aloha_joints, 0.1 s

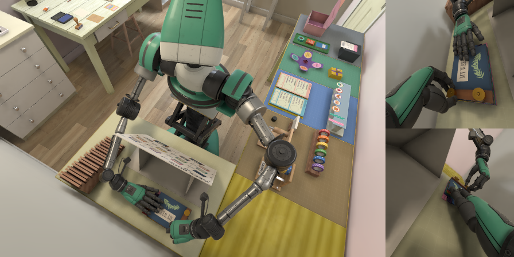R joints 63 3 -44 46 93 -71 -79, 569 84 774, -6 38 -92, -8 92 38, 30, tips 55 104 75, 27 143 97, 4 153 102, -17 145 98, -40 123 85. L joints 107 60 -112 81 125 -44 -52, 598 284 847, 7 0 -100, -57 82 -4, 15, tips 17 -33 124, 24 -63 125, 5 -63 125, -10 -40 64, -21 -39 57. Torso joints 198. Base. Camera 620 309 1739, -44 -23 -87, -54 84 5
[1.872, 1.046, -1.956, 1.418, 2.185, -0.762, -0.912, 0.16, 0.017, -0.033, 0.124, 0.024, -0.063, 0.125, 0.005, -0.063, 0.125, -0.010, -0.040, 0.064, -0.021, -0.039, 0.057, 1.092, 0.059, -0.765, 0.801, 1.629, -1.238, -1.382, 0.31, 0.055, 0.104, 0.075, 0.027, 0.143, 0.097, 0.004, 0.153, 0.102, -0.017, 0.145, 0.098, -0.040, 0.123, 0.085, 0.198, 0.000, 0.000, 0.000]

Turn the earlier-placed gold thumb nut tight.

[1.782, 0.974, -1.847, 1.244, 2.319, -0.962, -1.228, 0.00, 0.018, -0.057, 0.114, 0.022, -0.050, 0.121, 0.006, -0.049, 0.119, -0.010, -0.040, 0.061, -0.020, -0.040, 0.055, 1.119, 0.035, -0.810, 0.747, 1.581, -1.245, -1.351, 0.16, 0.055, 0.104, 0.074, 0.027, 0.142, 0.097, 0.005, 0.132, 0.121, -0.018, 0.140, 0.102, -0.040, 0.123, 0.085, 0.197, 0.000, 0.000, 0.000]
